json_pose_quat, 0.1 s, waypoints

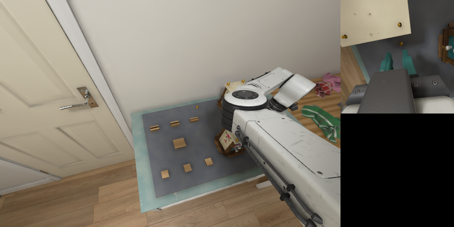R 747 -320 130, -1 21 -98, 100 0 -1, 26. Base. Camera 514 176 679, 58 -15 -80, -26 -97 0
{"arm": {"position": [0.747, -0.320, 0.130], "rotation": [0.079, -0.705, -0.701, -0.071], "gripper": 0.026}, "base": [0.000, 0.000, 0.000]}

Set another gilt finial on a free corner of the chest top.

{"arm": {"position": [0.756, -0.318, 0.070], "rotation": [0.072, -0.711, -0.696, -0.068]}, "base": [0.000, 0.000, -0.001]}
